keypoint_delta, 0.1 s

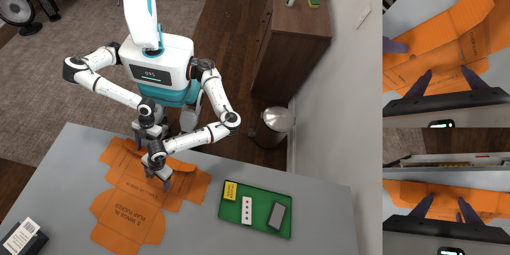R -241 896 375, -15 91 -37, 91 -1 -41, 80. L -182 901 227, -16 97 -18, 79 1 -62, 95. Base. Camera 934, -2 87 49, 100 3 0

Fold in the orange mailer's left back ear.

R498522497496503510504504506 L529492463489505526512499485 B500500500
